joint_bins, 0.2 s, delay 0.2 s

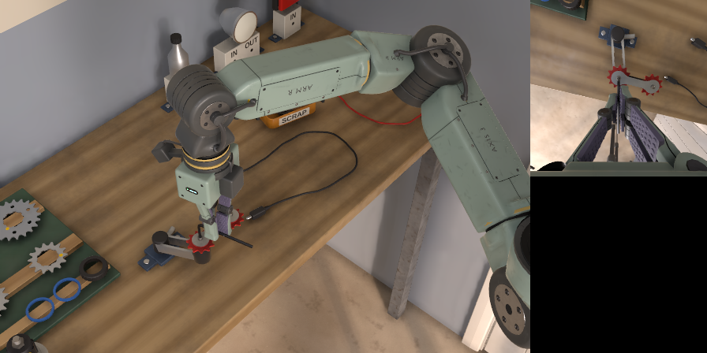R joints 49 114 -76 99 -64 99 60, 693 44 124, -1 0 -100, -9 -100 0, 3. Torso joints 548. Camera 361 633 940, 27 -63 -72, -92 -39 0

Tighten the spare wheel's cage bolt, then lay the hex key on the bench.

128 129 129 127 129 130 126 0 128
